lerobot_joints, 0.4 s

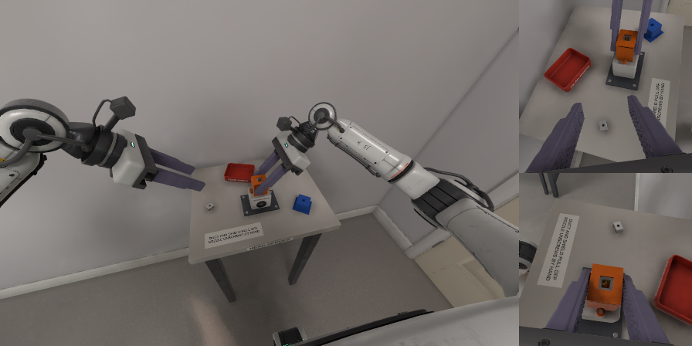R joints 56 38 -47 91 -87 83 -50, 499 -91 875, -1 64 -77, 100 2 0, 40. L joints 60 43 -45 111 -96 79 -11, 490 79 954, 24 -59 -77, -93 -38 0, 60. Torso joints 297. Base. Camera 150 -18 1269, 70 -16 -70, -22 -98 0
{"right_j1.pos": 55.6, "right_j2.pos": 38.0, "right_j3.pos": -47.2, "right_j4.pos": 91.1, "right_j5.pos": -86.8, "right_j6.pos": 82.9, "right_j7.pos": -49.6, "right_grip.pos": 32, "left_j1.pos": 59.8, "left_j2.pos": 43.1, "left_j3.pos": -45.3, "left_j4.pos": 111.1, "left_j5.pos": -96.2, "left_j6.pos": 78.9, "left_j7.pos": -10.5, "left_grip.pos": 47, "t1.pos": 296.6, "forward.pos": 0.0, "left.pos": 0.0, "turn_left.pos": 0.0}

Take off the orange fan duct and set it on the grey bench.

{"right_j1.pos": 56.5, "right_j2.pos": 38.0, "right_j3.pos": -47.1, "right_j4.pos": 91.8, "right_j5.pos": -86.5, "right_j6.pos": 83.5, "right_j7.pos": -48.5, "right_grip.pos": 21, "left_j1.pos": 59.8, "left_j2.pos": 43.2, "left_j3.pos": -45.2, "left_j4.pos": 111.3, "left_j5.pos": -96.2, "left_j6.pos": 78.8, "left_j7.pos": -10.5, "left_grip.pos": 47, "t1.pos": 296.6, "forward.pos": -0.1, "left.pos": 0.0, "turn_left.pos": 0.0}
